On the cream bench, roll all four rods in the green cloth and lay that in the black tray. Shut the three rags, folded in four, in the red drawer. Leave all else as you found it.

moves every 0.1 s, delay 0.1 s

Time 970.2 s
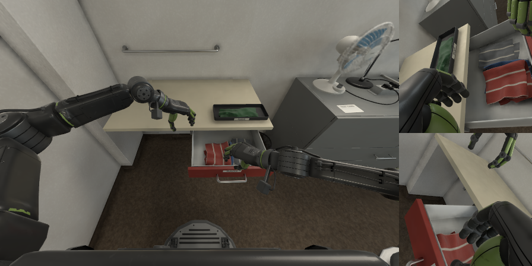C549 R535620315482597518433475569032t515523624i521570625m504570625r487571622l473573609e629564263 L483600348503600501410503457063t515492624i521415626m504415625r487414621l472412610e398555297 E500549

R508511489506516503500 L474499490501490497500
R507512490507516503500e499514489 L475499490502489497500
R506513490508516504500 L475499490502488498500
R505514490508515504500 L477500491502489498500
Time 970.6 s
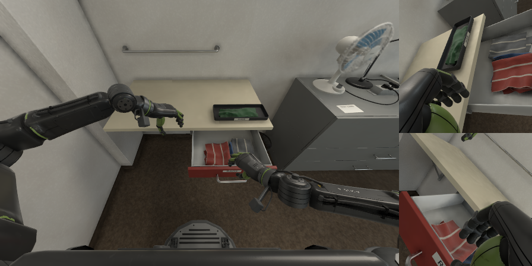C549 R539625311483594531453465581032t515523624i521570625m504570625r487571622l473573609e630570256 L472601345507600505418508443063t515492624i521415626m504415625r487414621l472412610e388556287 E500549

R504515489508515504500 L478500491502489497500
R504516490509515503500 L479499492502489497500
R503519491510515503500 L480501492502489498500
R502522491511514503500 L481502493502488498500
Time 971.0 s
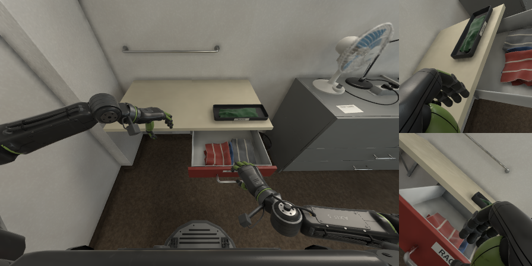C549 R541633307487588546474452584032t515523624i521570625m504570625r487571622l473573609e628581252 L463601341509599509430513430063t515492624i521415626m504415625r487414621l472412610e380556277 E500549

R501526491511513503500 L482502493502488498500
R500529492512513502500e479536493 L483503493502489498500
R500529494512511501500e477533495 L486503494503490498500
R500526496511509500500 L489503495503491499500
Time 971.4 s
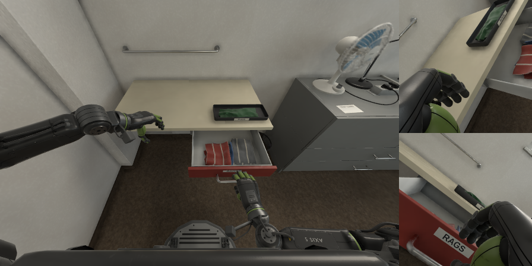C549 R541644304494578562493437578032t515523624i521570625m504570625r487571622l473573609e620596248 L455602339510598515444518419063t515492624i521415626m504415625r487414621l472412610e375556268 E500549

R500521497508506500500 L492501496502493499500
R500514497505504500500 L495501497501496499500
R500507499
hold
